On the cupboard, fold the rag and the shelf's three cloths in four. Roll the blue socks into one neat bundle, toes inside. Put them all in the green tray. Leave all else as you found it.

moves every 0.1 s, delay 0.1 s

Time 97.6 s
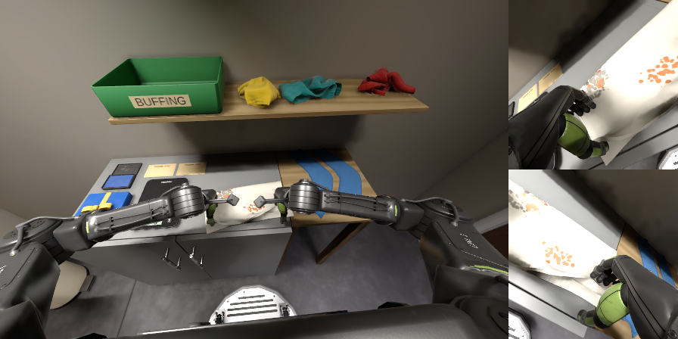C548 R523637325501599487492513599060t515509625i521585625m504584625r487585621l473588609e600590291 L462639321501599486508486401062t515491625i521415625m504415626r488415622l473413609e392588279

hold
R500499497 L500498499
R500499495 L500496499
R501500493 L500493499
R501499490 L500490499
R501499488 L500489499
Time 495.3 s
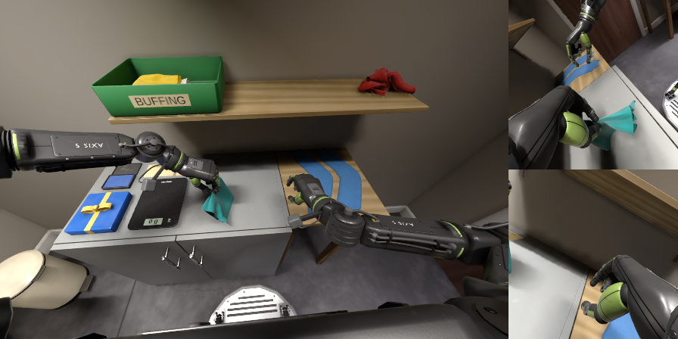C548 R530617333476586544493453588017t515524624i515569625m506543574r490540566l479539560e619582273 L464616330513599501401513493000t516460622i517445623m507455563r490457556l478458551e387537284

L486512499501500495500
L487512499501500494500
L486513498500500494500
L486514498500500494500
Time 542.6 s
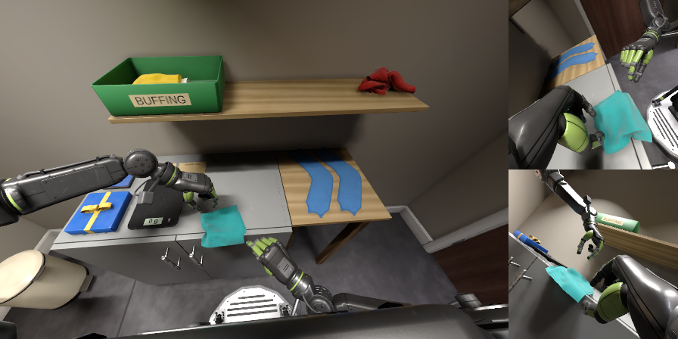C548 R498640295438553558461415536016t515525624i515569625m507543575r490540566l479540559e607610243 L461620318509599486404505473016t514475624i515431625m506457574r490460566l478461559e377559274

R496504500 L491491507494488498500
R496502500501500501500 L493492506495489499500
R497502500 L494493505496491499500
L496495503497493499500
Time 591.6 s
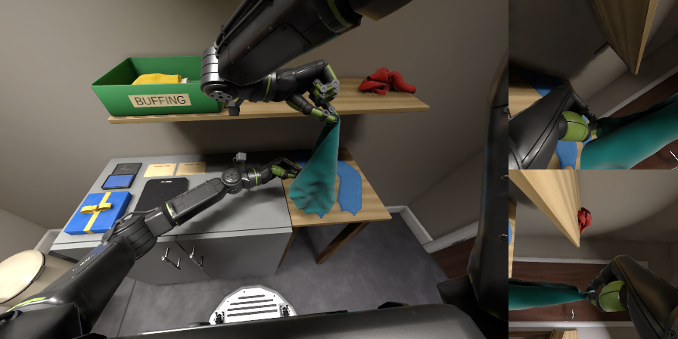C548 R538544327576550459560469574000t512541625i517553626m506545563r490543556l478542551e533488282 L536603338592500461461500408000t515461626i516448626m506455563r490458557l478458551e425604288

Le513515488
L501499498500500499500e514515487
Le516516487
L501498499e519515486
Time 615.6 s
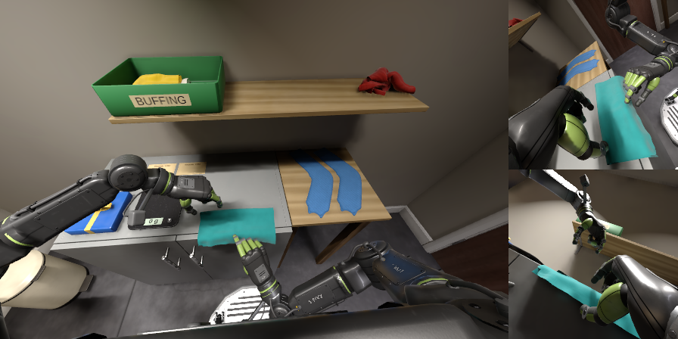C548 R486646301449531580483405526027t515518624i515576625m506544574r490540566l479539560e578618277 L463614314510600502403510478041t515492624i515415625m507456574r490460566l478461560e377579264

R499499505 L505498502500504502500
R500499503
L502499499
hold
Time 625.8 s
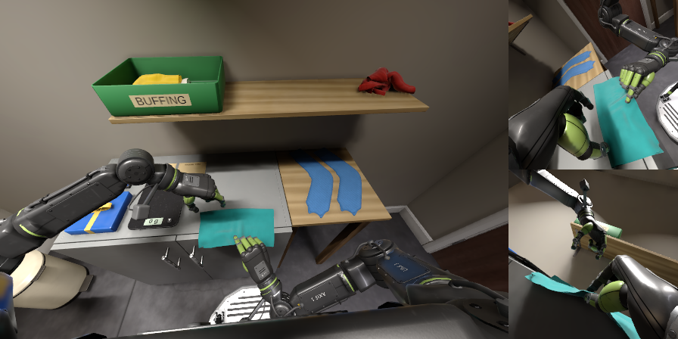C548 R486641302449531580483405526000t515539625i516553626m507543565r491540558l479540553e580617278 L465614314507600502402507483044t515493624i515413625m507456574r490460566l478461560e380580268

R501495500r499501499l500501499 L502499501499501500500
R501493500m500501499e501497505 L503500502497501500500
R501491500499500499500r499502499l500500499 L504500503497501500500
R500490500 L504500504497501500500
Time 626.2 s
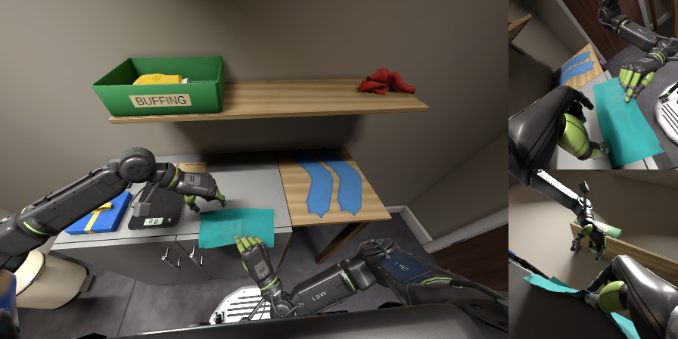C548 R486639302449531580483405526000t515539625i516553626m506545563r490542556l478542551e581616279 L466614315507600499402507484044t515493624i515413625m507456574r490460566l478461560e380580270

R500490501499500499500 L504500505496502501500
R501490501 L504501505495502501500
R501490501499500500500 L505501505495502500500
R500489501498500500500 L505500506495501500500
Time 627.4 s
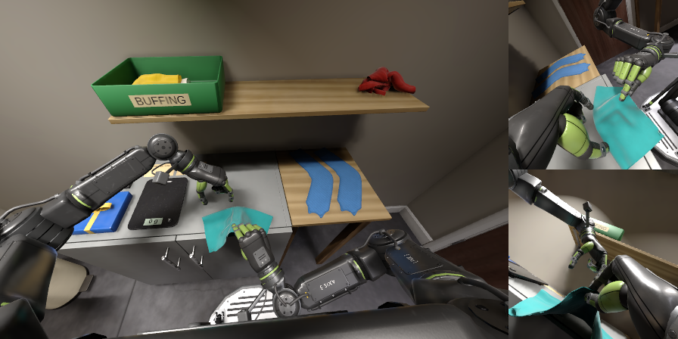C548 R486626306450539577479408533000t515539625i516553626m506545563r490543556l478542551e585611282 L470616322506597478401504490044t515493624i515413625m507456574r490460566l478461560e391583282

R501496501
R501497500500500500500 L501499500500500500500
hold
hold
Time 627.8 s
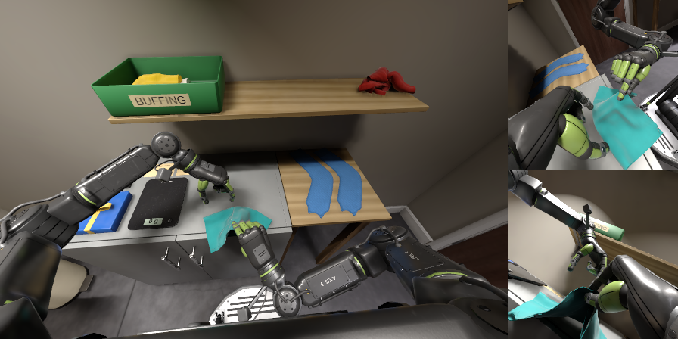C548 R486625306450540577478408534000t515539625i516553626m506545563r490543556l478542551e586610284 L471617322505597476401503490044t515493624i515413625m507456574r490460566l478461560e393583283

hold
L500499499
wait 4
L503500499t500501500i500499500
L507500499499501500500t500502500i500498500
L511501499498502501500
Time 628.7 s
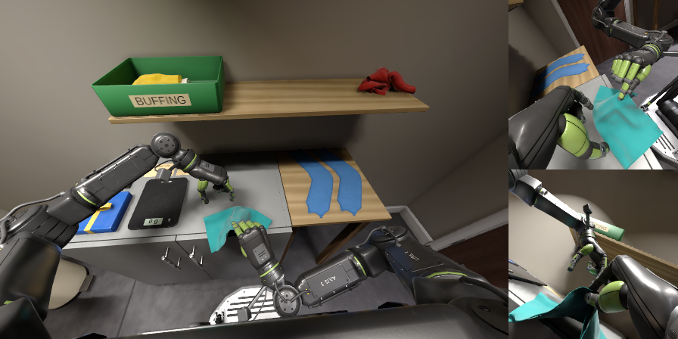C548 R486625306450540577478408534000t515539625i516553626m506545563r490543556l478542551e586610284 L471617323506597476401503490044t515494624i515413625m507456574r490460566l478461560e393583283

L515502500498503501500t500502500i500498500
L518503500499504501500
L518504499498504502500t500502500i500498500
L517505498498503502500
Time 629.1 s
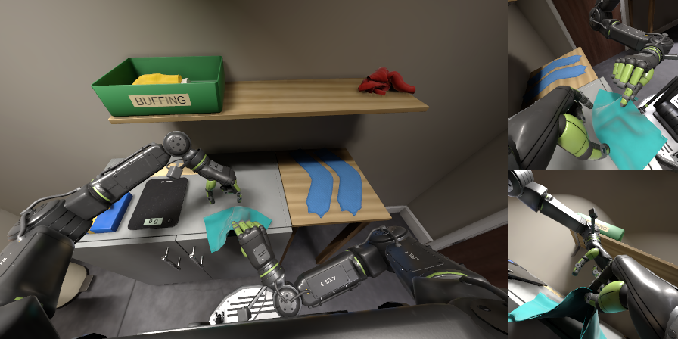C548 R486625306451540577478408534000t515539625i516553626m506545563r490543556l478542551e586610284 L477618323504596473400502495047t515496624i515410625m507456574r490460566l478461560e398584288

L516505498498503501500t500503500i500498500
L512505498498503500500
L508505497499502500500
L504507496499501500500
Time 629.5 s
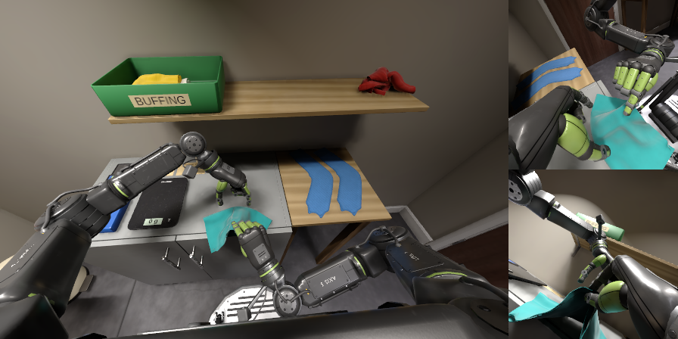C548 R486625306450540577478408534000t515539625i516553626m506545563r490543556l478542551e586610284 L483620322500595470400500500051t515498624i514408626m507456574r490460566l478461560e404585291

L502508495499501500500
L500510494499501500500
L500511493
L500513492499500500500
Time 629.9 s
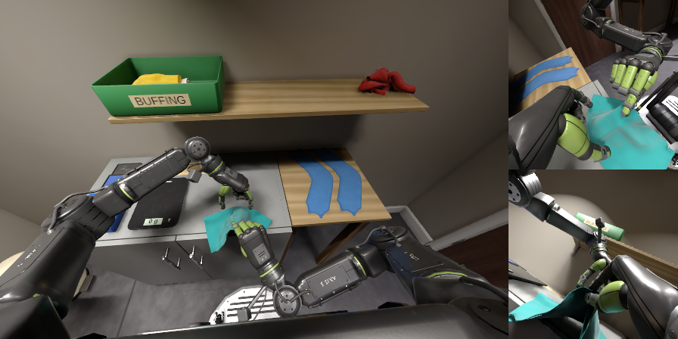C548 R486625306450540577478408534000t515539625i516553626m506545563r490543556l478542551e586610284 L485624320500595468400500501052t515499624i514408626m507456574r490460566l478461560e405588291

L501514491
L501513491499500500500
L501512491
L500511492500501500500
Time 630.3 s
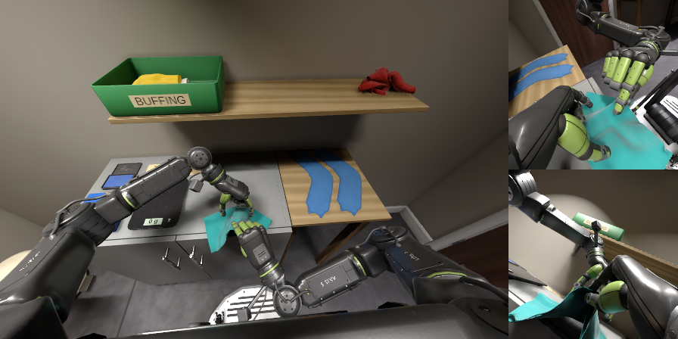C548 R486625306450540577478408534000t515539625i516553626m506545563r490543556l478542551e586610284 L485631317500594467400500501052t515499624i514408626m507456574r490460566l478461560e405591289

L500509493
L500506495e499500499
L500503497499500500500
L500501499
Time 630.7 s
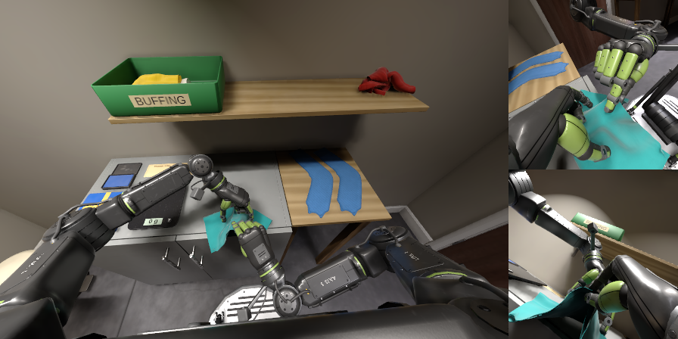C548 R486625306450540577478408534000t515539625i516553626m506545563r490543556l478542551e586610284 L485635314499594466400500502052t515499624i514408626m507456574r490460566l478461560e404592287

R500500499
L501499499
R500499499
Lt500498500
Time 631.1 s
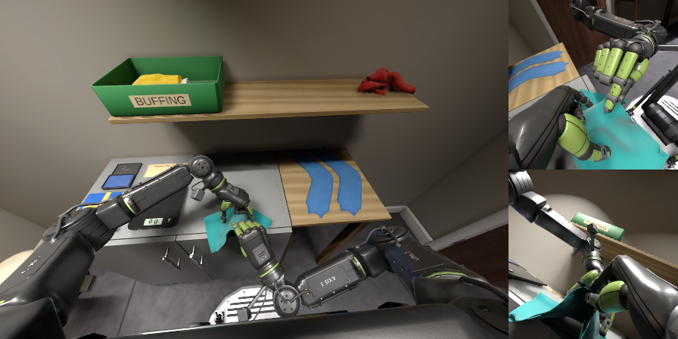C548 R486625306450540577478408534000t515539625i516553626m506545563r490543556l478542551e586610284 L485636314499594465400500502052t515499624i514408626m507456574r490460566l478461560e404592287

L500497499t500499500
L501495500
L502494500t501495500i501505500m500500499r500500499l500500499
L502495500t500497500i500504500m499500500r500500501l501500500
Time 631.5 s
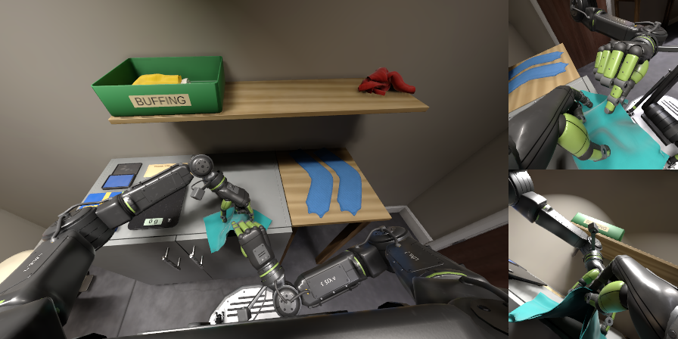C548 R486625306450540577478408534000t515539625i516553626m506545563r490543556l478542551e586610284 L485634314499594466400500502050t515498624i515408626m507456574r490460566l478461560e404592287

L502496500t500496500i500503500r500500501
L502496500t500500501i500500499m500500501
Lt500501500i500499500
Lt500501500i500499500
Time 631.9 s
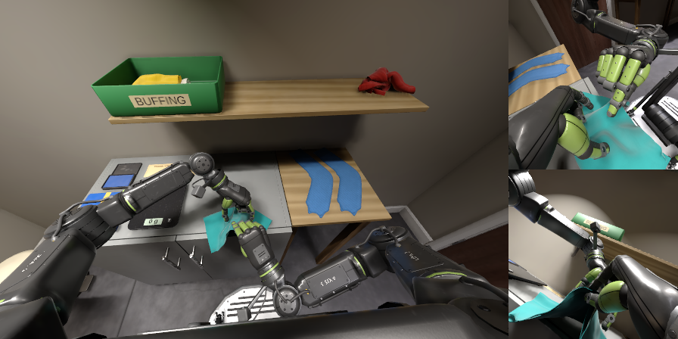C548 R486625306450540577478408534000t515539625i516553626m506545563r490543556l478542551e586610284 L486633314499594466400500502045t515494625i515412625m506456574r490460566l479461560e405592288

Lt500498499i500502500
Lt500498500i500506500m500500499r500500499l500500499
Li500502500r500500499l500501500
Lr499500500
Lt500501500i500501500r500500501
Lt500496500i500506500r500500499l500500499
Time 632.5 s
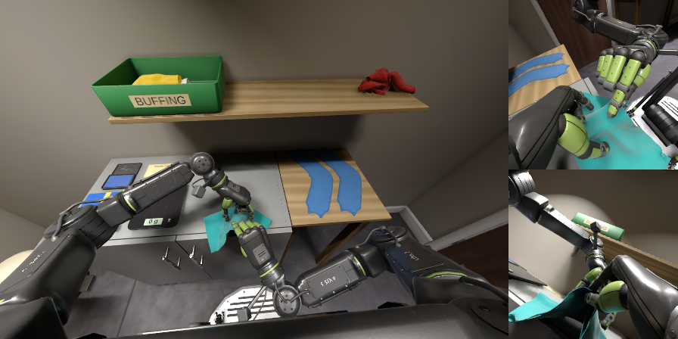C548 R486625306450540577478408534000t515539625i516553626m506545563r490543556l478542551e586610284 L486633314499594466400500502043t515493625i515414625m506456574r490460566l479461560e405592288

Lt500497500i500502500m500500501r501500500l500499500
Lt500496500i500503500m500501500r500500499
Lt500497500i501500500m500500501r500500501
Li500505500m500500499r499500500l500500499
Lt500497500i500502500m500499500l500501500
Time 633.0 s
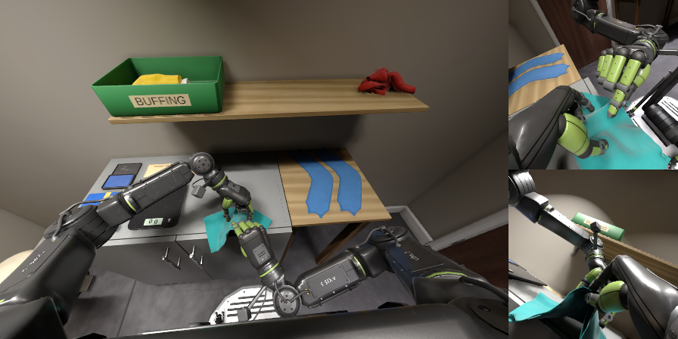C548 R486625306450540577478408534000t515539625i516553626m506545563r490543556l478542551e586610284 L486633314499594466400500502036t515489625i515419625m506457574r490460566l479461560e405592288

Li500503500
Lt501492499i501507499m500500498r500499498l500500498
Lt501488499i501512499m500500497r500500497l501500497
Lt501489499i501511499m500500497l501499497
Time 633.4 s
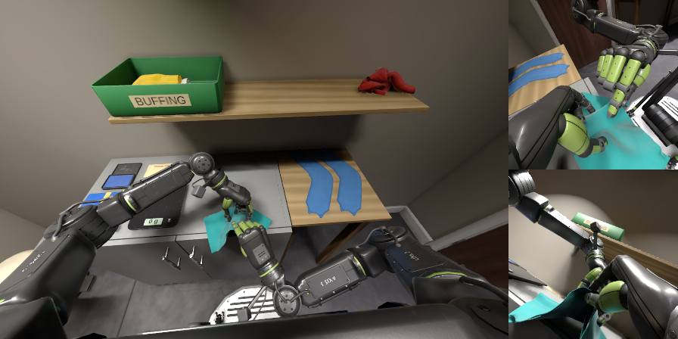C548 R486625306450540577478408534000t515539625i516553626m506545563r490543556l478542551e586610284 L486633314499594466400500502027t515483624i516426625m506456573r490460564l478461558e405592288

Lt500490499i500510499m500500497r500500497l501499497
Lm500500497r500500497
Lt500497500i500503500m500500497l500500498
Lm500500498r500500498l500500498
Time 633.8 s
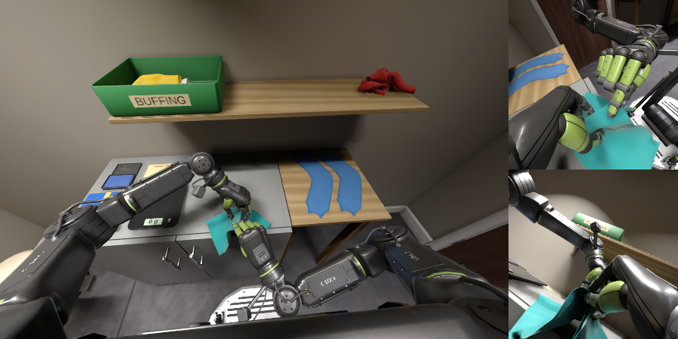C548 R486625306450540577478408534000t515539625i516553626m506545563r490543556l478542551e586610284 L486633314499594466400500502009t516471623i516437624m506456569r490460561l479460555e405592288

Lt500502501i500498501m500500501r500499500l501500500
Lt499504501i499495501m500501503r500499503l501500503
Lt499505501i499493501m500500505r500500504l500501503
Lm500500505r500501503
Lm500500502r500500502l500500502
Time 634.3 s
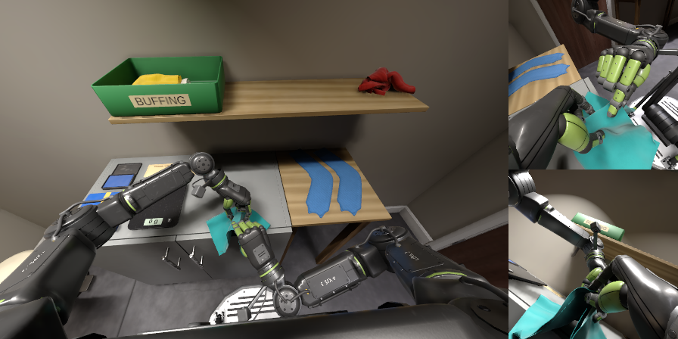C548 R486625306450540577478408534000t515539625i516553626m506545563r490543556l478542551e586610284 L486633314499594466400500502015t515475624i515433625m506457571r490460563l479461556e405592288

Lt500498500i499500500m500500502r500500503l500500503
Lt500497500i500501500
Lt501493499i501505499m499500500r500499500l501500500
Lt501489498i502510498m500500497r500500497l501500497
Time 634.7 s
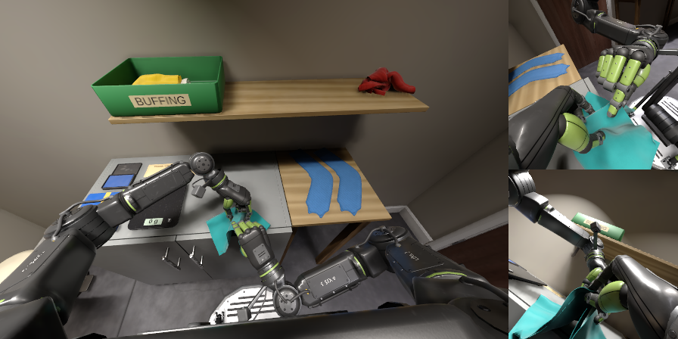C548 R486625306450540577478408534000t515539625i516553626m506545563r490543556l478542551e586610284 L486633314499594466400500502016t515475625i515430625m506457574r490460566l478461559e405592288

Lt501490498i501510498
Lt500492498i500507498m500500497r500500497l501500497
Lt500494499i500505499m500500497r500500497l501499498
Lt500496499m500500497r500500497l501499498
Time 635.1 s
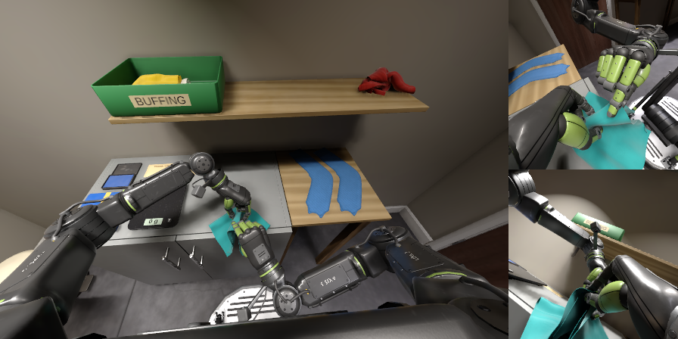C548 R486625306450540577478408534000t515539625i516553626m506545563r490543556l478542551e586610284 L486633314499594466400500502000t516463622i516441623m506457571r490460563l479461556e405592288

Lt500497499i500503500m500500497r500500497l500500498
Lt500497499i500503499m500500497r500500497l500500498
Li500503499m500500497l500500498
Lt500497499m500500497r500499498l500499498
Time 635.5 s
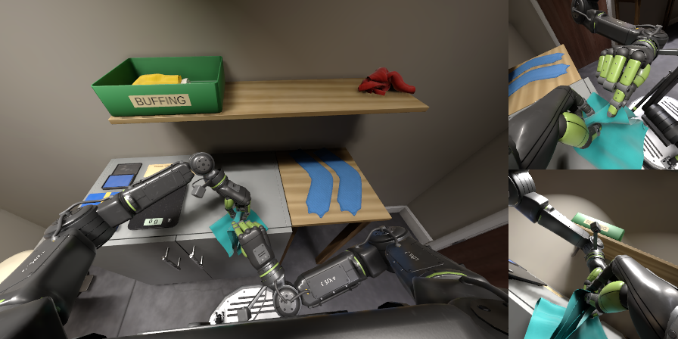C548 R486625306450540577478408534000t515539625i516553626m506545563r490543556l478542551e586610284 L486633314499594466400500502000t516460622i516444623m506457567r490460559l479460553e405592288

Lm500499498
Li500503499m500499498l500499499
Lm500499499r499499499l500499499
Lm500499499
Lr500499499
Lr500498499
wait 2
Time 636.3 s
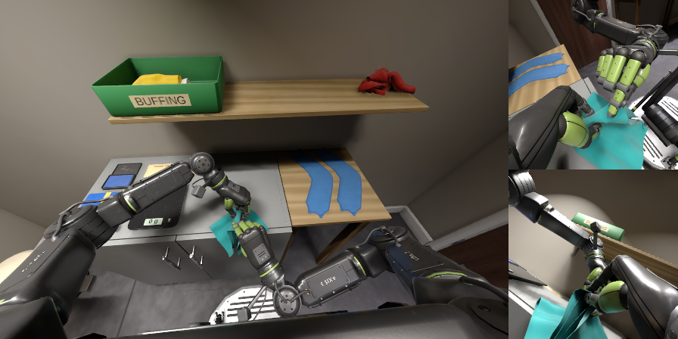C548 R486625306450540577478408534000t515539625i516553626m506545563r490543556l478542551e586610284 L486633314499594466400500502000t516460622i516444623m507455563r490457556l478458551e405592288

hold
Rt501514496i502486495m500500501r500500501l500500501
Rt501508497i501493497m500499505r500500503l500500503
Rt500500499i500501499m500499509r500498507l501498506
Rt500498499i500504499m500501507r500498508l501498506
Rt500497500m500500506
Rm500500502r500499503l501499503
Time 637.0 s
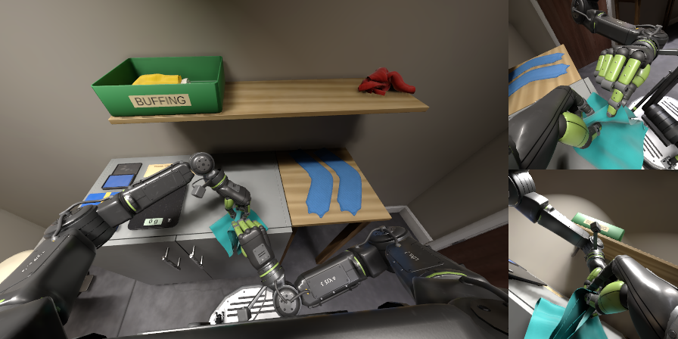C548 R486625306450540577478408534000t515539624i516555625m507544571r490541563l478540557e586610284 L486633314499594466400500502000t516460622i516444623m507455563r490457556l478458551e405592288

Rt500497500i499504500m500500502
Ri499503500m500500501r500500501
Rt500496500i499504500
hold
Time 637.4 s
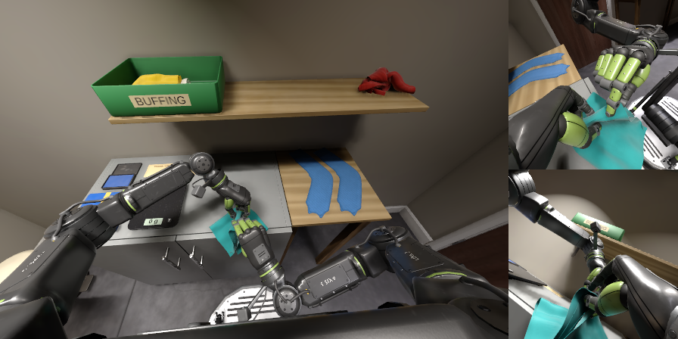C548 R486625306450540577478408534001t515535624i516559625m507544574r490540566l479539559e586610284 L486633314499594466400500502000t516460622i516444623m507455563r490457556l478458551e405592288

hold
hold
Rt500497500i499503500
R500498499
hold
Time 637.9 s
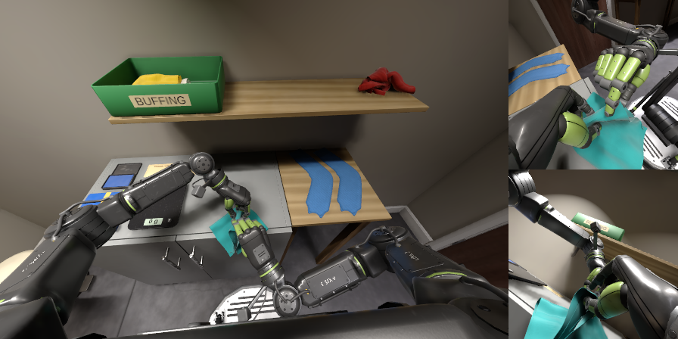C548 R486625306450540577478408534007t515531624i515563625m507544574r490540566l479539560e586610284 L486633314499594466400500502000t516460622i516444623m507455563r490457556l478458551e405592288

Ri500501500
R501499498
R501498496
R502497493t501499500i500501500
R503496490
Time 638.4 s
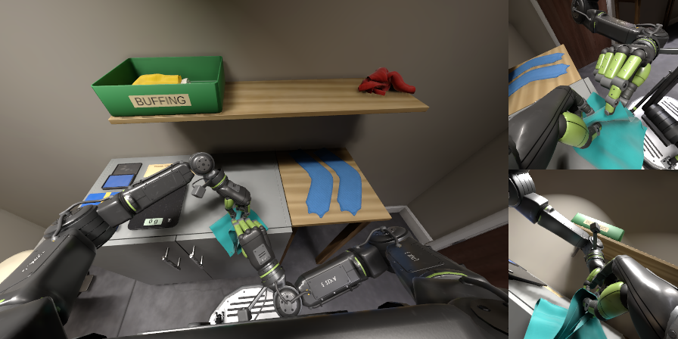C548 R486625306451540577478408534009t515530624i515564625m507544574r490540566l479539560e586610283 L486633314499594466400500502000t516460622i516444623m507455563r490457556l478458551e405592288

R504496488t500499500
R505496487
R506495488i500501500
R506495490
